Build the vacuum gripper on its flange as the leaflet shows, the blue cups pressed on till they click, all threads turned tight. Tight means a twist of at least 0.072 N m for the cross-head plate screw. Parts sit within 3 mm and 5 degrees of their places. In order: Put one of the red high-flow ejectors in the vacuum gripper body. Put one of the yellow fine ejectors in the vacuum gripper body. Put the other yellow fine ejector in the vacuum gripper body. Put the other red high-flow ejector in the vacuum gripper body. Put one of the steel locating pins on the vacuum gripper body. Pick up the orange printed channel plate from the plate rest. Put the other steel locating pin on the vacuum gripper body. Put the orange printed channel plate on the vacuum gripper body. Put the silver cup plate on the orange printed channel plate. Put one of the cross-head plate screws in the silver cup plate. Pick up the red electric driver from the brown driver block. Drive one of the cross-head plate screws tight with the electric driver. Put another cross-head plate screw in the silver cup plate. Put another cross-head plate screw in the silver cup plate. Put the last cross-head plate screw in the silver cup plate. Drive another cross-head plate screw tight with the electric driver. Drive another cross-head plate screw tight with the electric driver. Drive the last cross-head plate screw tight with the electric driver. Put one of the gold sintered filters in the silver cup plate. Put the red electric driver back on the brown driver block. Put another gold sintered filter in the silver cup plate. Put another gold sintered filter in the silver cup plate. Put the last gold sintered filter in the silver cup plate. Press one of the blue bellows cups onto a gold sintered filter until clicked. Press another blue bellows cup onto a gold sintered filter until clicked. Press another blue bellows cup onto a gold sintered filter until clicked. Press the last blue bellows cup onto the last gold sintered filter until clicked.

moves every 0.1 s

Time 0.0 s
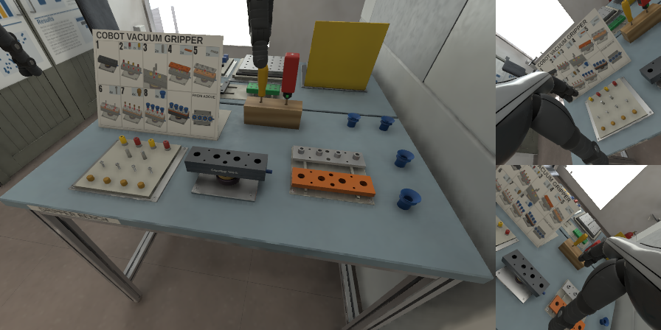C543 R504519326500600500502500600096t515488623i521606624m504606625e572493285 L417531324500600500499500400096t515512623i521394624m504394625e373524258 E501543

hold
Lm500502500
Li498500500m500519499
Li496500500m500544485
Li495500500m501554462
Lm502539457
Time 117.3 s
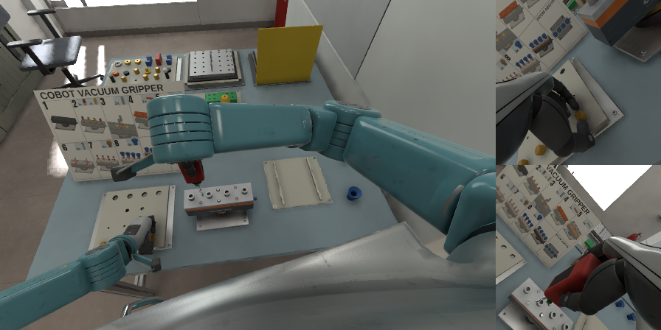C556 R470596317499600500475500597035t517520624i523570625m506570625e543572318 L431665297500600500513500401011t518472606i518434608m506457574e385584229 E483556

R489510494500506500500e487488503
R496505497e495496501
hold
hold
hold
R501503500499500500500t505542483
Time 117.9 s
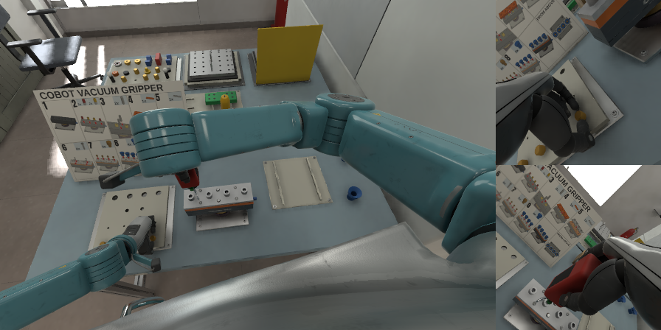C556 R468599316499600500478500598035t517520624i523570625m506570625e539569319 L431665297500600500513500401011t518472606i518434608m506457574e385584229 E483556

R501506501e503497502
R501506501499500500500e504494504
R500504500e501493503
R500505499e501495503
R500505500e501494503
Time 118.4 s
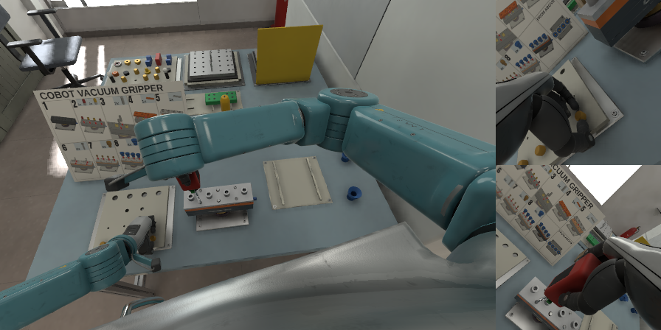C556 R468602316499600498479501598035t518520624i523570625m506569625e540567320 L431665297500600500513500401011t518472606i518434608m506457574e385584229 E483556

R501506500e501495502
R501507500e501496502
R501508500e501499501
hold
R501507500
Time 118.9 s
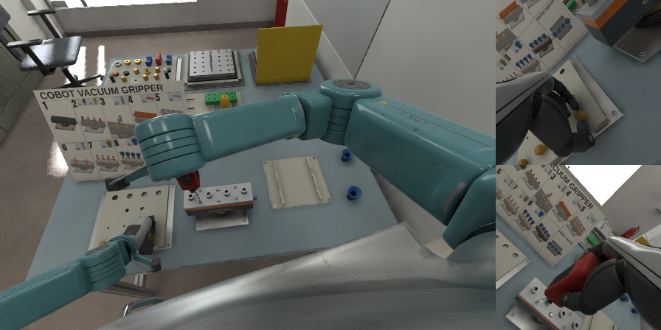C556 R467602317498600499478501598035t518520624i523570625m506569625e540564322 L431665297500600500513500401011t518472606i518434608m506457574e385584229 E483556

hold
hold
hold
hold
hold
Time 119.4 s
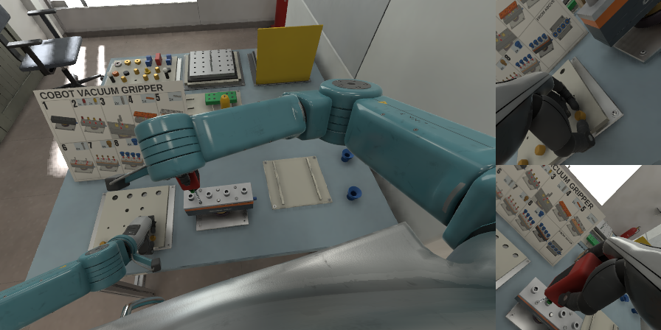C556 R467602317498600498478501598035t518520624i523570625m506569625e540564322 L431665297500600500513500401011t518472606i518434608m506457574e385584229 E483556

Re500496501
R501507500
Re501493503
hold
Rt502542483m500482493e500494502
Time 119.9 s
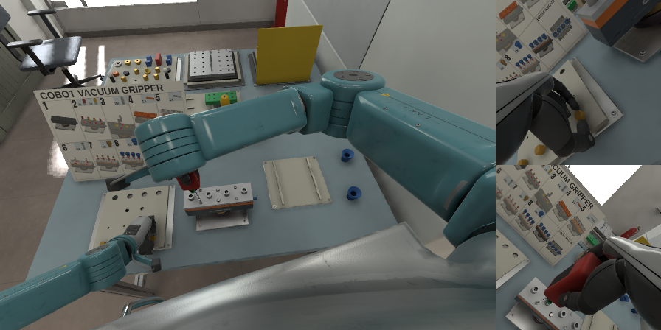C556 R467602317498600499479501598035t518520624i523570625m506569625e540561323 L431665297500600500513500401011t518472606i518434608m506457574e385584229 E483556

Re499493502
hold
Re500498501
hold
hold
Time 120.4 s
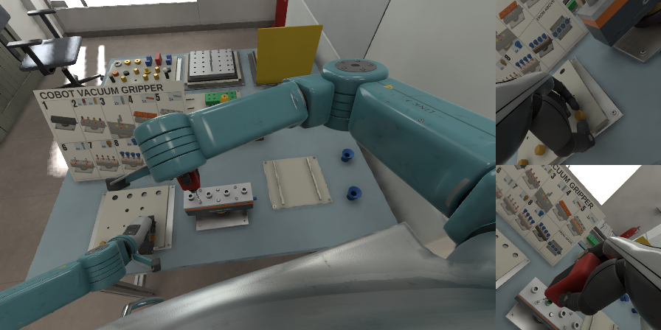C556 R468602317499600498479501598035t517520624i523570625m506570625e540558324 L431665297500600500513500401011t518472606i518434608m506457574e385584229 E483556

hold
R501506499
hold
hold
R501506500
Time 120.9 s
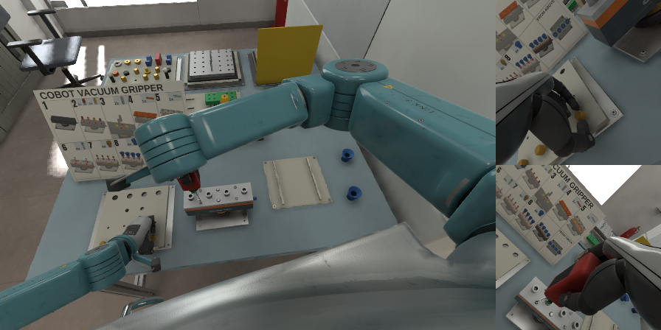C556 R468602317499600498479501598035t517520624i523570625m506570625e540558324 L431665297500600500513500401011t518472606i518434608m506457574e385584229 E483556

hold
hold
R500506499
hold
hold
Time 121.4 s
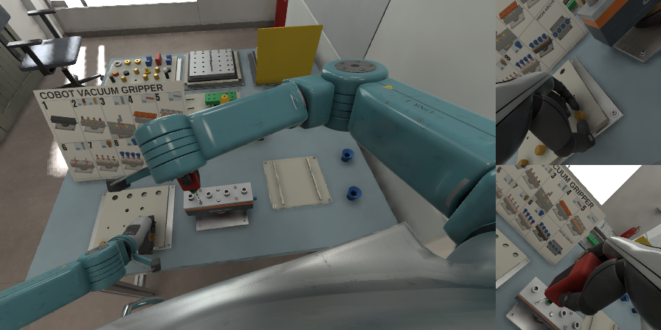C556 R468602317499600498479501598035t517520624i523570625m506570625e540558324 L431665297500600500513500401011t518472606i518434608m506457574e385584229 E483556

R501506500
hold
hold
hold
hold
